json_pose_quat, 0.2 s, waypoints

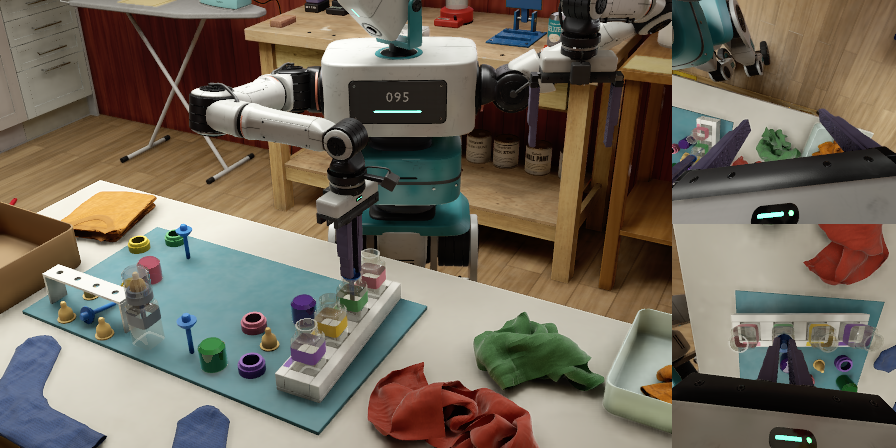R 472 -74 148, 0 0 -100, 87 -49 0, 15. L 288 333 331, 0 0 -100, 0 100 0, 128. Base. Camera 1699 81 916, -87 -13 -48, -12 99 -5
{"right": {"position": [0.472, -0.074, 0.148], "rotation": [0.003, 0.863, 0.506, 0.000], "gripper": 0.015}, "left": {"position": [0.288, 0.333, 0.331], "rotation": [0.000, 0.000, 1.000, 0.000], "gripper": 0.128}, "base": [0.000, 0.000, 0.000]}

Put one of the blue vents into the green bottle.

{"right": {"rotation": [-0.002, 0.863, 0.506, -0.002], "gripper": 0.029}}
